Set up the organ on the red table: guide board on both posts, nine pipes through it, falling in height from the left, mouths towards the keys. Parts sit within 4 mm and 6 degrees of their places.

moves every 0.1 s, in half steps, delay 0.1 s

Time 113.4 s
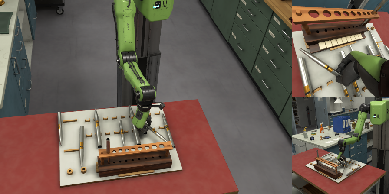C543 R521796516535585540441553439009t515534624i523559625m507558625r490536564e493746582

R494494493496492499500
R488488485490484501500
R481484476484478502500
R478478471480474503500
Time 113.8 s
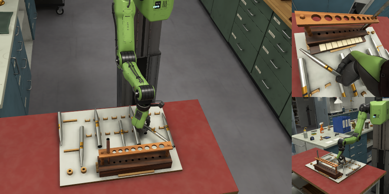C543 R520795514533586539445551434009t515534624i523559625m507558625r490536564e492746582

R475474467478470504500
R477472467479470505500
R477474469479470507500
R478474471477470508500
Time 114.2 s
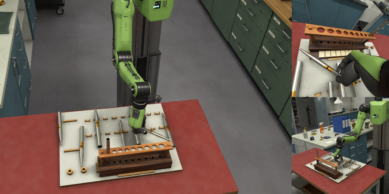C543 R514789506521593530461537416009t515534624i523559625m507558625r490536564e487747582

R478474471477470508500
R478472472478470510500
R481472474478470512500
R481474474478472512500
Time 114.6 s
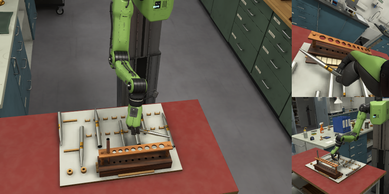C543 R509784500509598518480520404009t515534624i523559625m507558625r490536564e483747582

R481474476479472514500
R484474477479472514500
R484472477479472516500
R484472477479472516500
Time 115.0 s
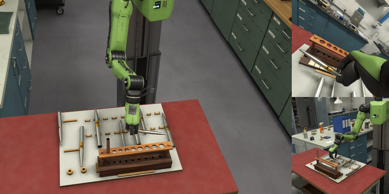C543 R504778494497600503499503400009t515534624i523559625m507558625r490536564e478747583

R486472479479474516500
R487472481480474518500
R487470481478474518500
R487468481478476518500
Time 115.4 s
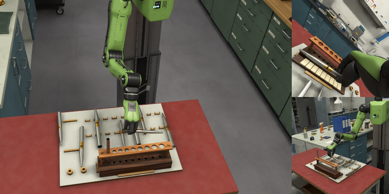C543 R501773489486598489517491402009t515534624i523559625m507558625r490536564e475747584

R487468483478476520500
R487466483478476520500
R488466485479478522500
R490466484479478522500
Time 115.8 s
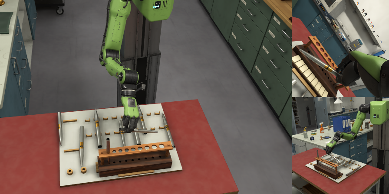C543 R497765484475591468539479410009t515534624i523559625m507558625r490536564e471747585

R490466484479478522500
R490466486477478522500
R490464486477480522500
R491466488477480524500
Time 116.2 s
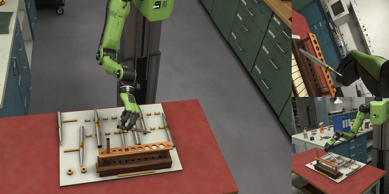C543 R495758481467581452554474420009t515534624i523559625m507558625r490536564e467746586

R493466487477482524500
R493466487477482524500
R491468490478484526500
R491470490478484526500
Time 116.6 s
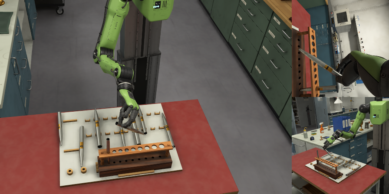C543 R492749477462563432571473435009t515534624i523559625m507558625r490536564e463745587

R493472489478484526500
R495474489478484526500
R493476489478486526500
R493478489478486528500
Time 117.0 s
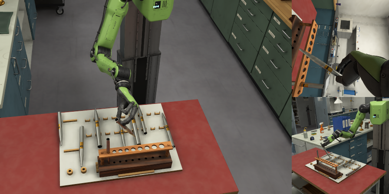C543 R491743474460543419583479448009t515534624i523559625m507558625r490536564e459745588

R493480489478486528500
R493484487478488528500
R492488485478490528500
R492490485478490526500
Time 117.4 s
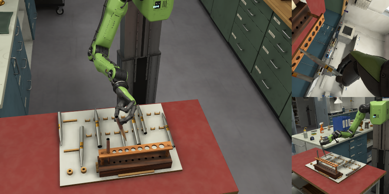C543 R489739472461524411590489457009t515534624i523559625m507558625r490536564e456744588

R490498484481492523500
R489502482485496520500
R491508480489498513500
R493510481494500508500
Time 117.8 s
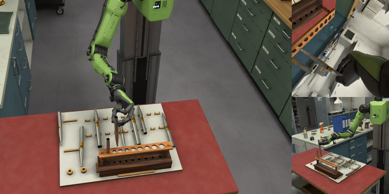C543 R487737467463503407593501463009t515534624i523559625m507558625r490536564e455743588

R497510486
R499504494
hold
hold
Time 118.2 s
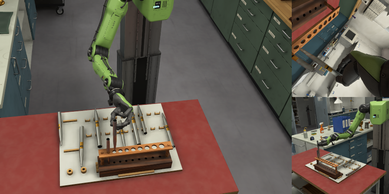C543 R486739465463501407593502463009t515534624i523559625m507558625r490536564e456743586

hold
hold
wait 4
R498504500498498500500
R496510501
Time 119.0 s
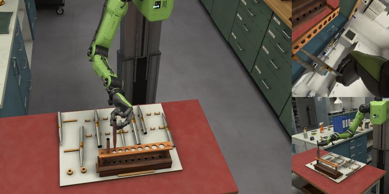C543 R486739465463501407593502463009t515534624i523559625m507558625r490536564e456743586

R496518501498498500500
R498522500
R500530502500498500500
R500534502
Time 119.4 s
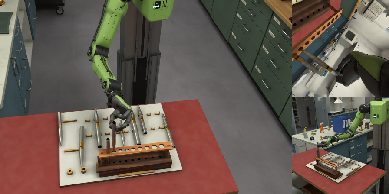C543 R485742465464500407593502464009t515534624i523559625m507558625r490536564e456743587

R500540500500498500500
R500540500
R500542500
R500540500
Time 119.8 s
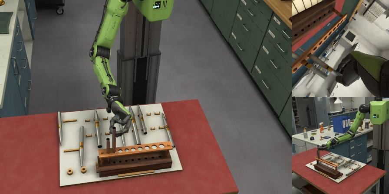C543 R485751465465499406594502465009t515534624i523559625m507558625r490536564e458744588

R500536500
R500530502
R500524502
R500520500
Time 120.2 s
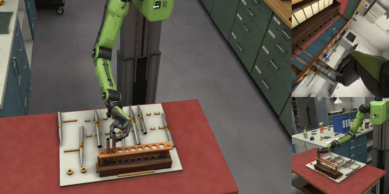C543 R485759465466500406594502466009t515534624i523559625m507558625r490536564e461745589

R500516500
R500516500
R502514501
R502514501
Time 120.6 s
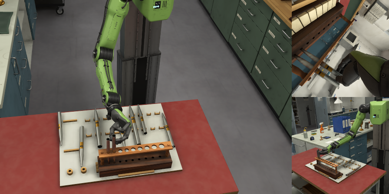C543 R485762465466500406594502466009t515534624i523559625m507558625r490536564e462746588

R500510500
R500506500
R500504500
R500504500
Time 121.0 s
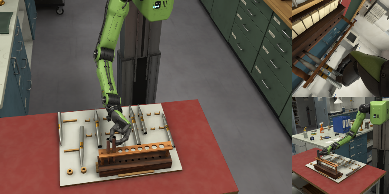C543 R485764465466500406594502466009t515534624i523559625m507558625r490536564e463746588

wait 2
Rt501510497i499494498m500495498r500499501
Rt501500500i500499500m500499500r500500501
Rt500499500i500502500m500502500r500500499
Rt500498500i500503500m500503500r500501499
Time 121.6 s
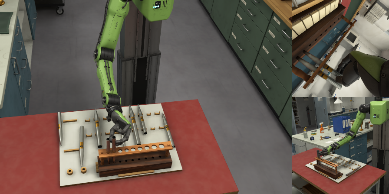C543 R485764465465499406594502465012t515532624i523559626m507559626r490535565e463746588

Rt500498500i500503500m500503500
Ri500502500m500502500
Rt501500500i500502500m500502500r500501501
Rr500502502
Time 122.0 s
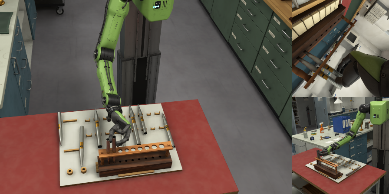C543 R485765465465500406594502465017t515530624i523562626m507562626r490536564e463746588

Rr500503502
R502496501t500499500r500503501
R503494503
R504494507
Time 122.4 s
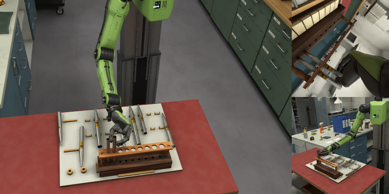C543 R486764465466500406594502466018t515530624i523563626m507563626r490539566e463746588

R505492511500498500500
R506492515
R504490517500498500500
R505490521500496500500
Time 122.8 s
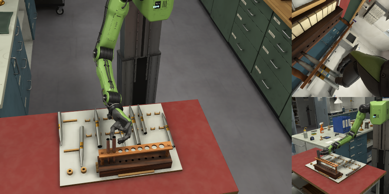C543 R487763467467500406594502467018t515530624i523563626m507563626r490540566e462747590

R508490525
R509490527500496500500
R508490525
R508492523500498500500
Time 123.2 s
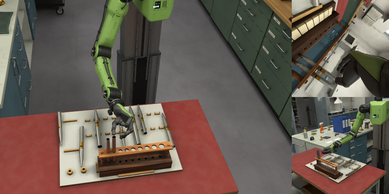C543 R488761473469500405595502469018t515530624i523563626m507563626r490540566e459747594

R506494515500498500500
hold
R500500502
hold
hold
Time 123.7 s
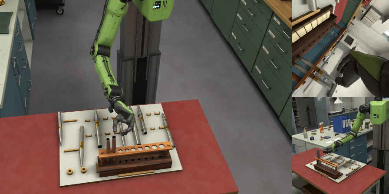C543 R489760475471500404596502471018t515530624i523563626m507563626r490540566e458748597

B500500505
B500500518
R502500500 B500500536
R506500499 B500500552
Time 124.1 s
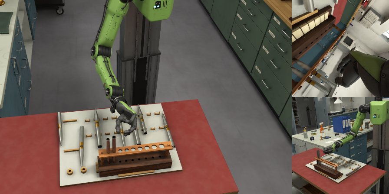C543 R495760475474500404596502474018t515530624i523563626m507563626r490540566e459748596

B500500561
B500500562
B500500555
B500500540
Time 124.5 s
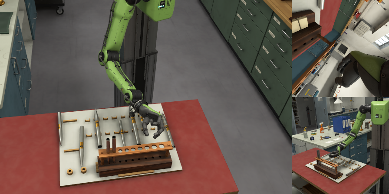C543 R527760473491500400600502491018t515530624i523563626m507563626r490540566e469748587

B500500522
R496498501
hold
R496500501
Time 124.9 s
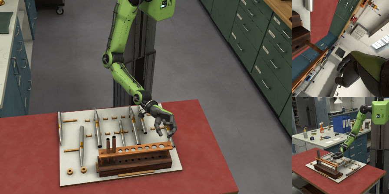C543 R537760474497500400600502497018t515530624i523563626m507563626r490540566e475748583

hold
hold
hold
R497506505507500496500t500497500i500503500m500503500
